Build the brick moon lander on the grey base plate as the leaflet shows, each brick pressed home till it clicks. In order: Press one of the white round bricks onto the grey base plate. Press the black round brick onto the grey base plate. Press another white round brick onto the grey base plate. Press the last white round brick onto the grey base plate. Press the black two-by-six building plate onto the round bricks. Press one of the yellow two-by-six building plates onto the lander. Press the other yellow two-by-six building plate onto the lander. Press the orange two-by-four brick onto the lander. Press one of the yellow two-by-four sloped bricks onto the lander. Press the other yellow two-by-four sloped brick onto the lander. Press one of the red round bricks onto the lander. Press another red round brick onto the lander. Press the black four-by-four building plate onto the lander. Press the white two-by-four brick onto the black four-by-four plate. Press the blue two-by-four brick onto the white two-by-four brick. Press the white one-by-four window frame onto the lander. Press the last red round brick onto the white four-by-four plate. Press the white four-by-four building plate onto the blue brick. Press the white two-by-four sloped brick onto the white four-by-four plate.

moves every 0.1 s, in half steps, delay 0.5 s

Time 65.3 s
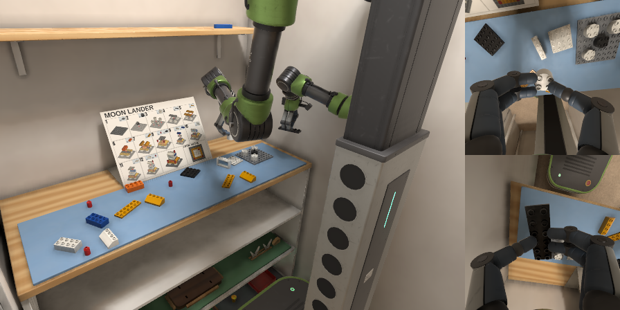C526 R568609552500600500446500416015t500483630i512515630m488515630e624566483 L504610534500600500589500546015t500516630i512485631m488485631e517565445

L625568603503478501500
L640592575503482501500
L646606550504486500500
L623610528504490500500
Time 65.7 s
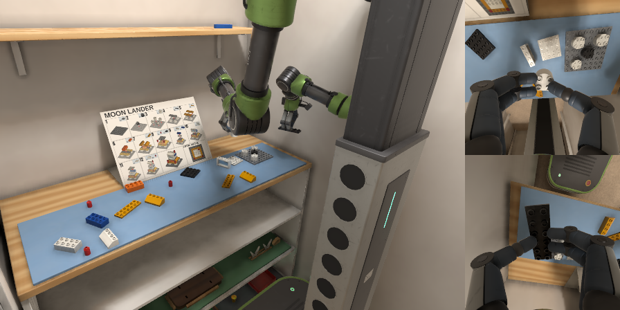C526 R568609552500600500446500416015t500483630i512515630m488515630e624566483 L511611548500600500585500553015t500516630i512485631m488485631e517562455

L591608512504492498500
L554588504
L527562500
L510536497
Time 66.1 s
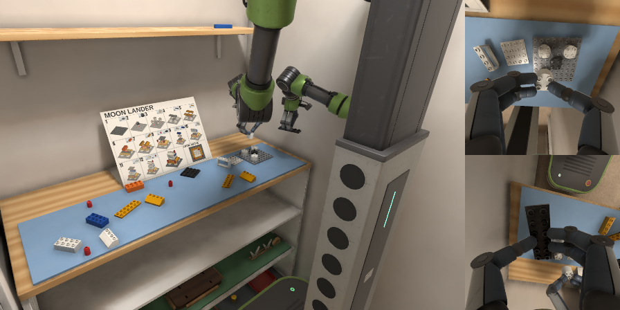C526 R568610552500600500446500416015t500483630i512515630m488515630e624566483 L532624563499600500579501562015t500516630i512485631m488485631e523558466

hold
hold
Lt500493495i500505498m500504498
hold
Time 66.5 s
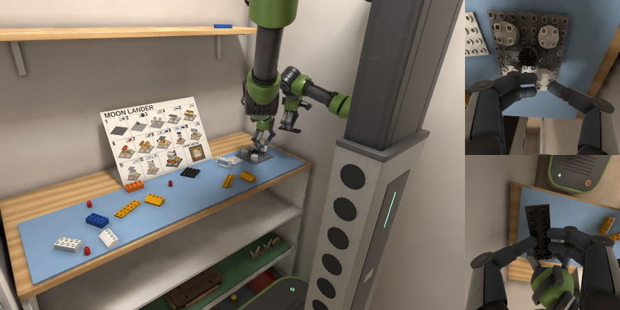C526 R568610552500600500446500416015t500483630i512515630m488515630e624566483 L544639565500600501576500565015t500516630i512485631m488485631e527555472

hold
L496500497498500501500
L496502497
L496504497
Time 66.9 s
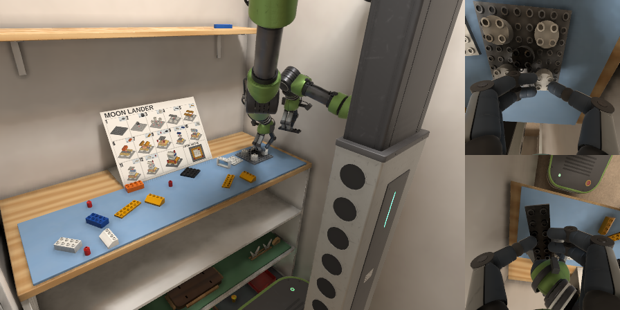C526 R568609552500600500446500416015t500483630i512515630m488515630e624566483 L544641565500600501576499565015t500516630i512485631m488485631e527555472

L499504498
L499504498
L499504498501500502500
L499504498
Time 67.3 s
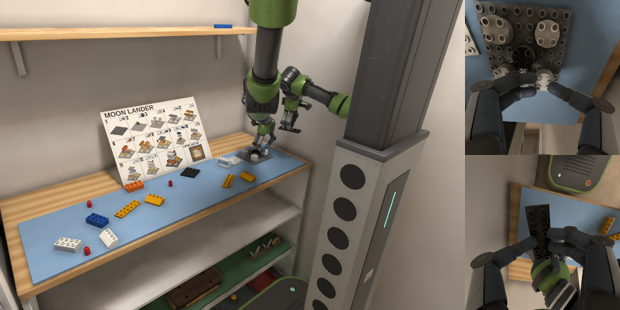C526 R568610552500600500446500416015t500483630i512515630m488515630e624566483 L544642565500600501576500565015t500516629i512484631m488484631e527554473

Rt500506497i500496499m500497499 L499504498
L501504497500500500500
L500506496
L499512494
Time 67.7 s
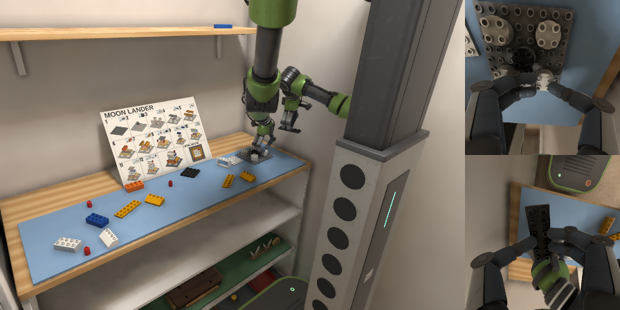C526 R568610552500600500446500416015t500483630i512515630m488515630e624566483 L544642565500600500576500565015t500516629i512484631m488484631e527554473

L498518492498500501500
L498524487
L498526487496500500500t500494498i500506497m500505498
hold
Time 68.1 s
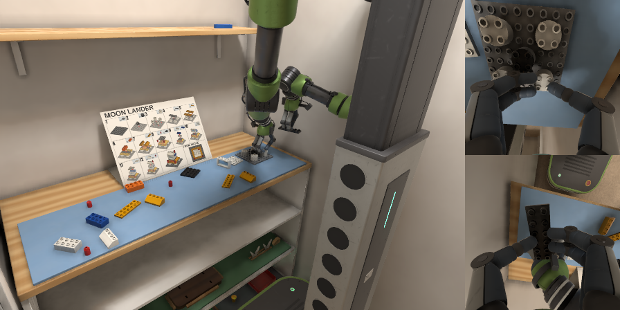C526 R568609552500600500446500416015t500484630i512515631m488515631e624566483 L544643565499600500576500565015t500516628i512484631m488484631e527554474

hold
L497522486
L497522486498500501500
hold
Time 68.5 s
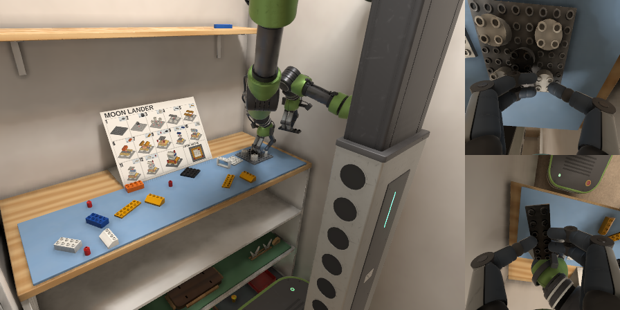C526 R568609552500600500446500416015t500484630i512515631m488515631e624566483 L544645565499600500576501565015t500516628i512484630m488484630e527553475

hold
hold
L498510492498500501500t500497499i500503499m500503499
L498500496t500499500i500501500m500501500
L499496498t500501500i500498500m500498500
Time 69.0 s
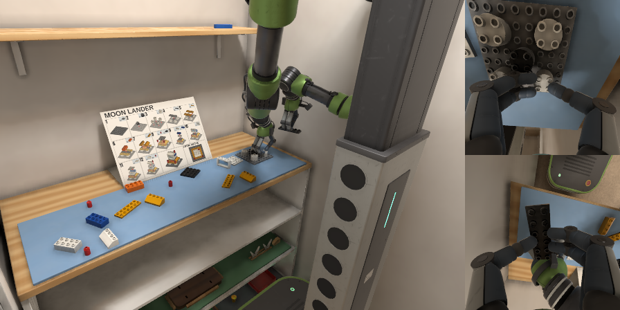C526 R568609552500600500446500416015t500484630i512515631m488515631e624566483 L544645565500600500576500565015t500516627i512484630m488484629e527552476

L499494498500500500500t500502500
L499482498
L497470495
L488458486501496502500t500501501i500498500m500498501
L473452473501490502500t500501501
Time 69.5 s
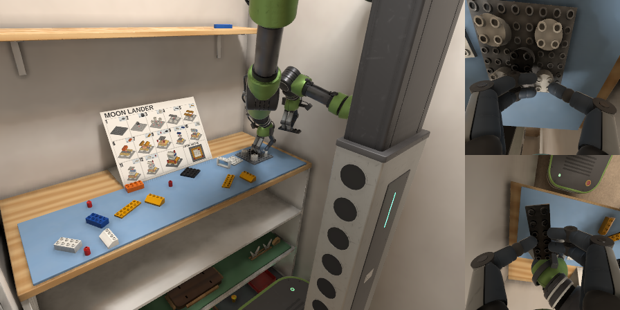C526 R568610552500600500446500416015t500484630i512515631m488515631e624566483 L544645565499600500576501564015t500517627i512484630m488485629e527553475

R495500498 L442462446500480500500t500502502
R486502503500502500500 L411476421500470500500
R462516513500506500500 L386492398500460500500
R437532521502512499500 L371496386500454500500
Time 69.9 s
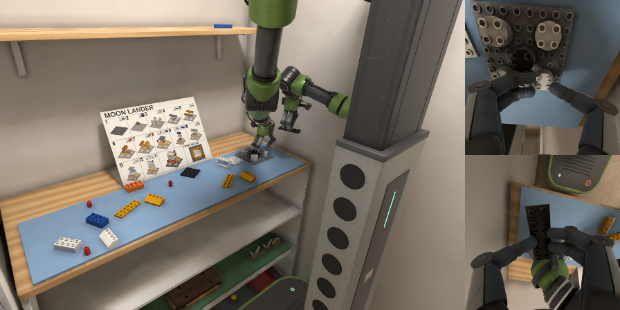C526 R568609552500600500446500416015t500484630i512515631m488515631e624566483 L543642565499600500576501565019t500518628i512482630m488483630e527555472

R414558530502516499500 L364498380500450500500
R400578537502520499500 L363498378500446500500
R394592539500524500500 L363500378500442500500
R393596540500524500500t500507496i500495497m500496498 L363500378498440501500
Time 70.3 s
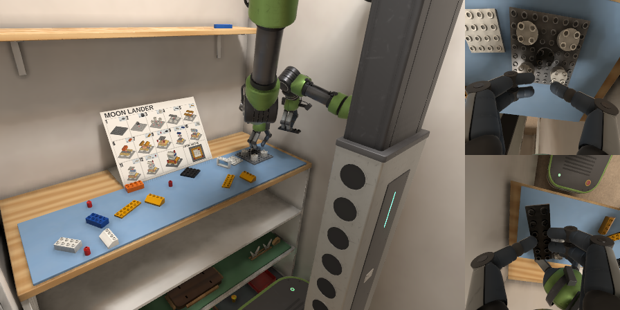C526 R567610553500600499446499416015t500484630i512515631m488515631e622566484 L533636557499600500568501573022t500520629i512481630m488481630e523562457

R398594538500526500500m500495498 L363500378499436503500
R408588535502524499500i500494497 L363498378499434503500
R432568525503518501500 L363500378499432503500
R458544514501512502500 L363500378499430503500
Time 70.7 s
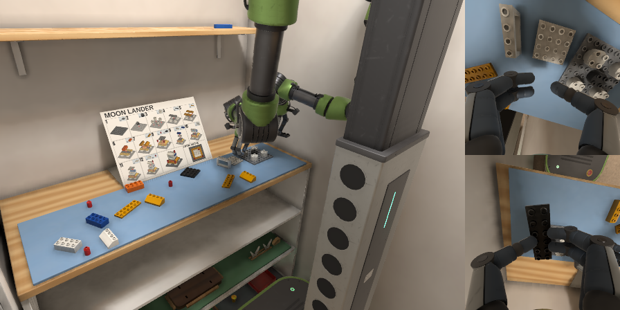C526 R555618557500600500440500420015t500484630i512515631m488515631e613568492 L514636540500600500548500588022t500520630i512481630m488481630e522566441

R480522505 L363500378499428503500
Ri500495497m500496498 L363498378499426503500
R500502500t500506497i500496498 L361498379499424503500
L361500379498424501500
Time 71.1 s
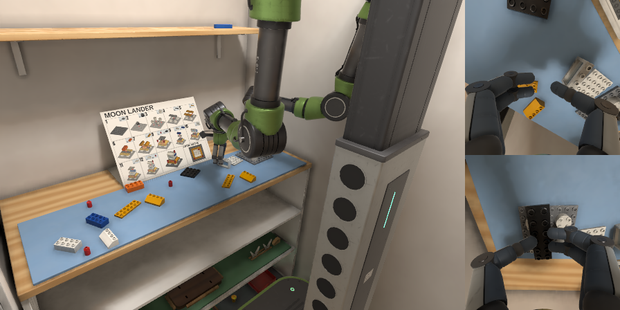C526 R536635564501600500428501431015t500484630i512515631m488515631e592566506 L489636518500600500510500599022t500520630i512481630m488481630e526568422

L361502379498426501500
L361504379498428501500
L361512379499430503500
L362520381499432503500
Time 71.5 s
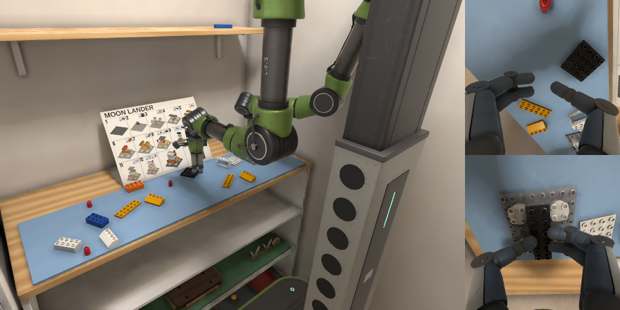C526 R532639566501600500425500434015t500484630i512515631m488515631e589565508 L466635498500600500470500595022t500520630i512481630m488481630e530568419

L373526389499438503500
L388528402498446501500
L417522428498462501500
L446516455498476501500
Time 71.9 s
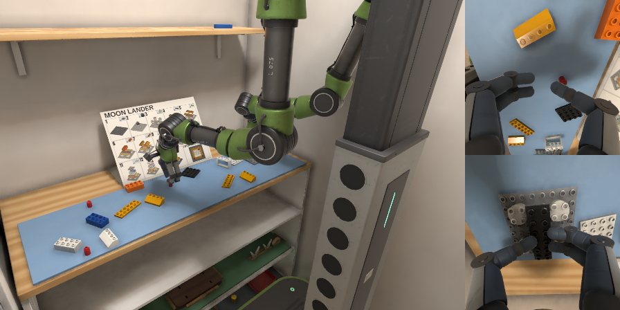C526 R532639566500600500425500434015t500484630i512515631m488515631e589565508 L447636481501600500438500578022t500520630i512481630m488481630e529568421

L473508478
hold
hold
L502498499499500503500
